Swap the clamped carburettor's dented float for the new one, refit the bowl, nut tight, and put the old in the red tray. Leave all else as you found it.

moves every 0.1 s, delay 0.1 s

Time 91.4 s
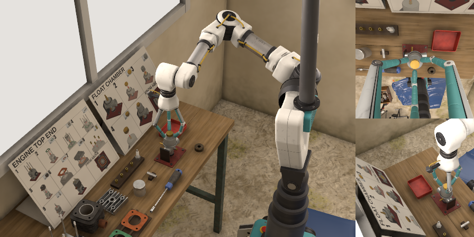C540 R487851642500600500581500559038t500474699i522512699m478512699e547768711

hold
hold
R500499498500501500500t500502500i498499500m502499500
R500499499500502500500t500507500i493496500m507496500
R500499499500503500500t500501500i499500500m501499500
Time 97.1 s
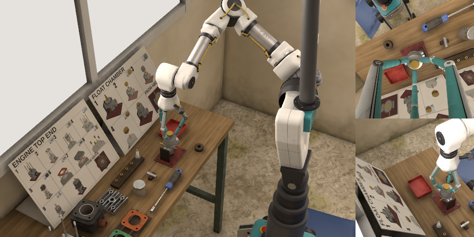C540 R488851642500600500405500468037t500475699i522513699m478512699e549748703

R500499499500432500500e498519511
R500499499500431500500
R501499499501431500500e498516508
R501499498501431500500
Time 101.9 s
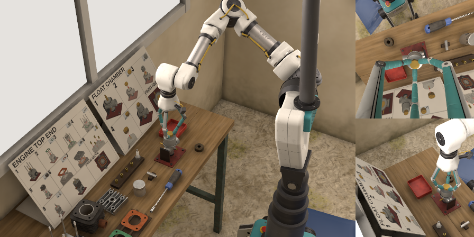C540 R488851642500600500400500497022t500483698i515509698m485509699e549746702

R500499499500569500500
R500499499500569500500e502480483
R501499499500569500500
R501499499501569500500t500512496m518487492
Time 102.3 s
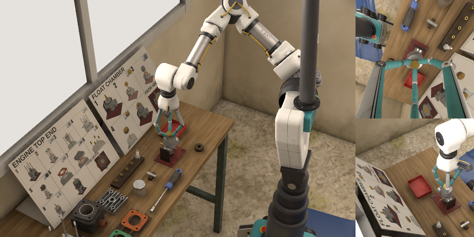C540 R488851642500600500427501569022t500483698i515509698m485509699e550739696

R501499499501569500500e502479479
R501499499501569500500
R501499499500565501500e503478475
R501499499500546501500
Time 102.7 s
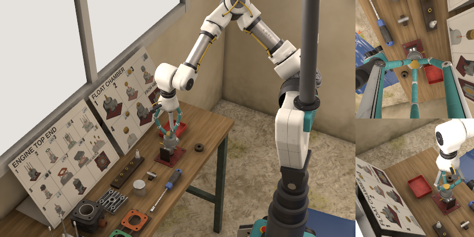C540 R488851642500600500497500600022t500483698i515509698m485508699e551732689

R501499499500525500500
hold
hold
hold
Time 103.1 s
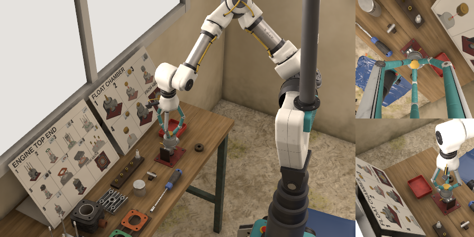C540 R488851642500600500519500598022t500483698i515509698m485508699e552729686

hold
R501499499500498500500t500506498i491495497m509494497
R501499499500493500500t500499500i500500501m500500501
R501499498500475500500i501501500m499500500
R501499498500454500500t500499500i501501500m499501500e497517519
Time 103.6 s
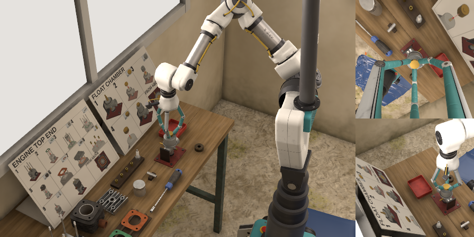C540 R488851642500600500510500599025t500481698i516510699m484508699e552730687

R500499499500438500500t500498500i501501499m499501499
R500499499500432500500t500497500i502500500m498502500
R500499499500430500500i503500500m498502500e497525525
R500499499500430500500t500498500i503501500m496502500
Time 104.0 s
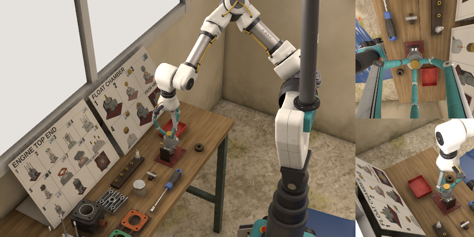C540 R488851642500600500441500581030t500478698i519511699m482510699e550738695

R500499499500429500500t500498500i503501500m497502500e497522518
R501499499500429500500t500498501
R500499499500429500500t500498501i501501501e498521516
R501499498500429500500m499501501
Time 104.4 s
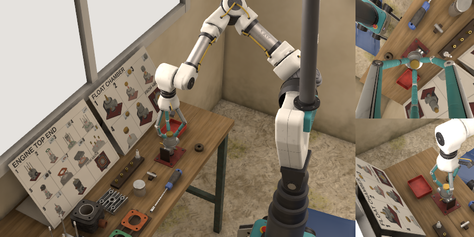C540 R488851642500600500401500512036t500475699i521512699m479512699e549745701

R501499498500430500500e498520513
R501499498500430500500
R500499499500429500500e498518510
R500499499500429500500
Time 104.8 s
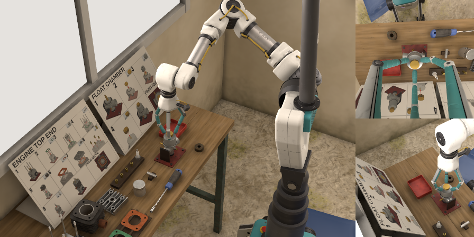C540 R488851642500600500423500436038t500475699i522513700m478513700e549752705

R500499499500429500500e497518508
R501499498500429500500
R501499499500429500500e498516507
R501499499500429500500
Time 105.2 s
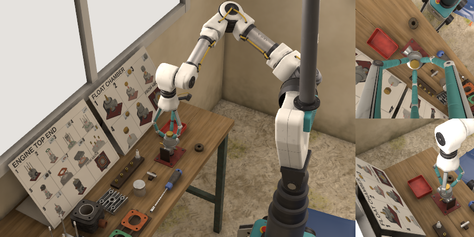C540 R488851642500600500494500400038t500475699i522513700m478513700e548757708

R501499499500429500500e499514506
R500499499500429500500
R500499498500429500500e499513506
R500499499500430500500
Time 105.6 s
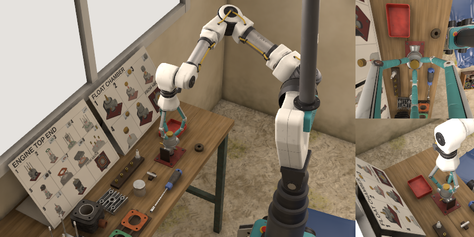C540 R488851642500600500569499427038t500475699i522513700m478513700e547762710

R501499498500430501500e500512505
R501499499500429501500
R501499499500429501500e499511503
R501499499501433500500
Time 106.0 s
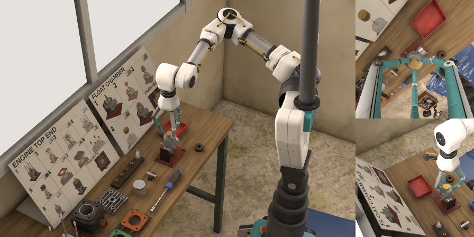C540 R488851642500600499600500500038t500475699i522513700m478513700e547766711

R500499499501452500500
R500499498500473500500
hold
hold
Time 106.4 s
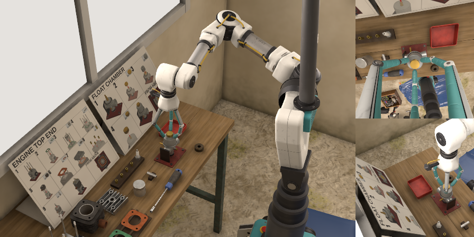C540 R488851642500600500591500541038t500475699i522513700m478513700e547768711

hold
hold
R501498499500501500500t500505500i495497500m505497500
R501499499500502500500t500510500
R500499499500503500500t500505500i495497500m505497500
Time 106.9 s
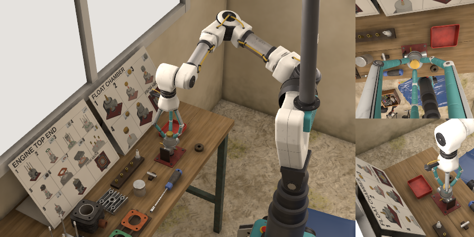C540 R488851642500600500591500541028t500480699i518511700m482511700e547768711

R500499499500503500500t500505500i495497500m505497500
R501499499501503500500t500505498i494496498m507496498
R501499499501506500500t500512496i485491494m515492494
R501499499500524500500t500517493i479488490m521488490e501495499
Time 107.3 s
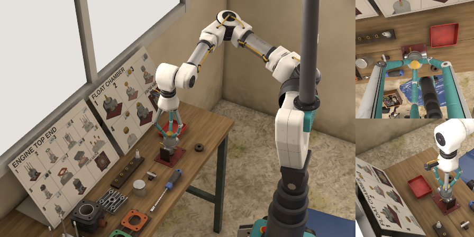C540 R487851642500600500593500537023t500482699i516509700m485509700e547768711

R501499499500545500500t500517494
R501498499500561500500t500517494i478489491m520487491
R501498499500567500500t500518494i477488491m522486491e501490497
R501498499500569500500t500521493i474486489m524485489
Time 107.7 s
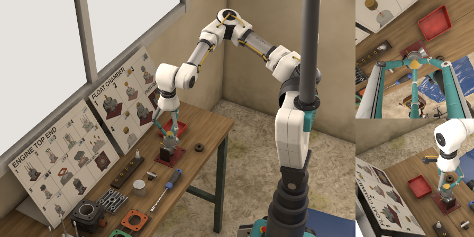C540 R487852642500600500598500480021t500483699i515508699m485509699e547765711

R501498499501570500500m525484489e501487496
R501498498501570500500
R501498498501570500500t500522492i473485488m526483488
R501499498500570500500e502486495
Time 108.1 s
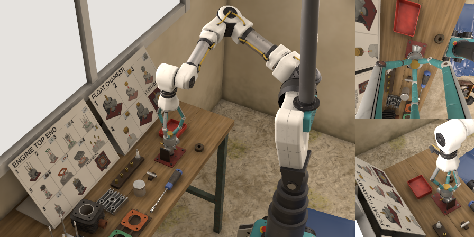C540 R487852642500600500553500415021t500483699i515508699m485508699e547761709

R501498499500570500500
R501498499500570500500
R501498498500570500500e501487494
R501498498500570500500
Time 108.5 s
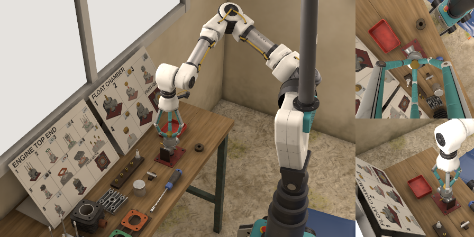C540 R488852642500600500476500403021t500484698i515509699m485509699e548756707

R501498498500570500500e502483492
R500499498500570500500
R500498499501570500500
R500498499501569500500e502483490
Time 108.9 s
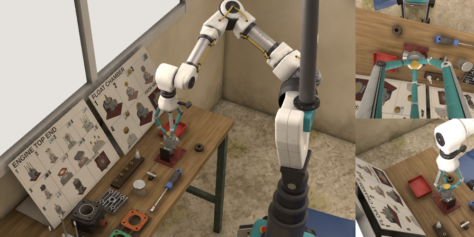C540 R488852642500600500414500450021t500483699i515509699m485508699e549751704

R500498499500570500500
R500498499500570501500e502482488
R501498499500570501500
R500498499501570500500i472484487m527483487e503480486
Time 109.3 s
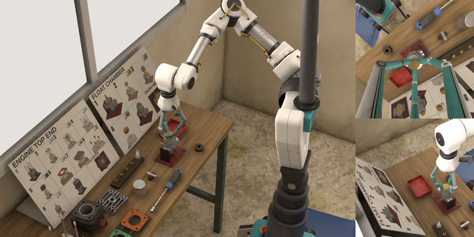C540 R488852642500600500404500527021t500483699i515508699m485508699e549744700

R500499499500570500500
R500498499500570500500e502478480
R500498499500566500500i471486487m525481488
R500498499500548500500i469488487
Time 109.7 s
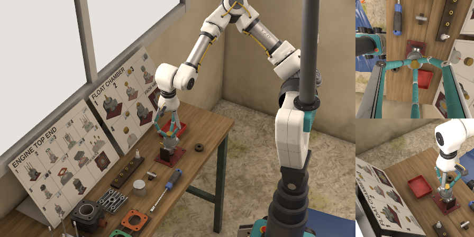C540 R488852642500600500452500588021t500483699i517505699m488511698e550737694

Ri468491487m521478488
Ri466493487m519476488
R500499499501503500500m520474488
R501498499i468495488m520473487
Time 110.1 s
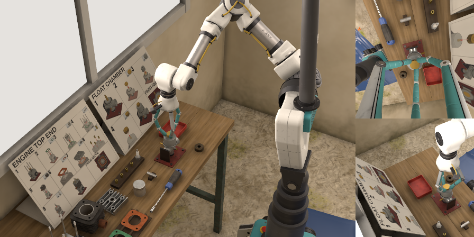C540 R487852642500600499473501596021t500483699i516504698m488513699e551735693

Ri468496488m520472487
Ri468497488m520471487
R502498499500506500500t500524491i465496486m522469485
R502498499500517500500t500525491i464496486m522468485
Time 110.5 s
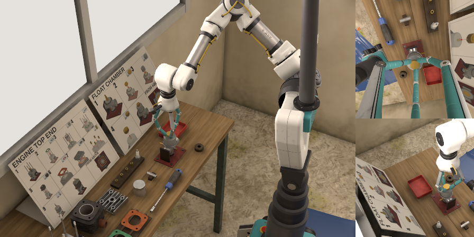C540 R487852642500600500474500597021t500483699i516504698m487512699e551735692

R501498499500521500500i464497486m522467485
R501498499500516500500m521466484
Rt501525490i463499485m521465484
hold
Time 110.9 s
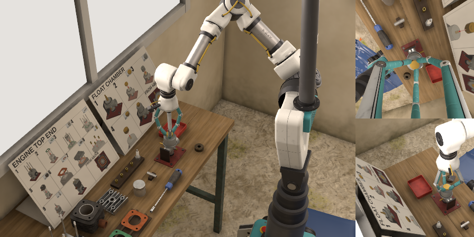C540 R487852642500600500491500600021t500483698i515504698m487513699e551734691

R502498499t501525490i463501486m520463484
hold
Rt501518493i474495490m520475488
R502498499500502500500t500506498i490500497m506491497
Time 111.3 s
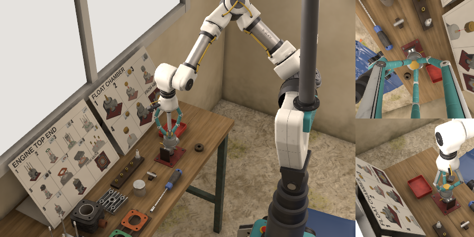C540 R487852642500600500491500600021t500484698i515504698m487513699e551734691

Rt500499500i501500500m499500500
Rt500499500i501501500m498500500
Rt500499500i500502500m498500500
R501499499t500498500i500502500m497500500
